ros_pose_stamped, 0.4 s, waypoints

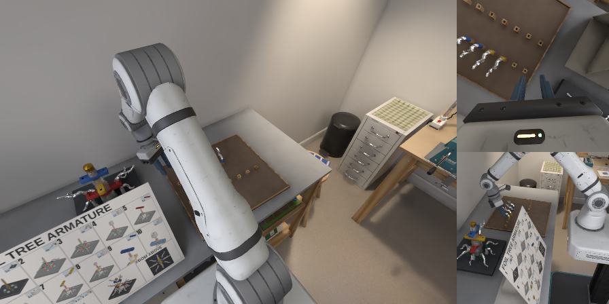R 560 -5 140, -29 -16 -94, -54 84 2, 28. Base. Camera -10 104 781, 57 -39 -72, -57 -82 0
pose: {position: {x: 0.5596, y: -0.0052, z: 0.1396}, orientation: {x: 0.281, y: -0.945, z: 0.037, w: 0.165}}
gripper: {position: 0.0284}
base: {forward: 0.0000, left: 0.0000, turn_left: 0.000}

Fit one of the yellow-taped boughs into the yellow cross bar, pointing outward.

pose: {position: {x: 0.5567, y: -0.1228, z: 0.0875}, orientation: {x: 0.067, y: -0.980, z: 0.007, w: 0.186}}
base: {forward: 0.0001, left: 0.0000, turn_left: 0.000}
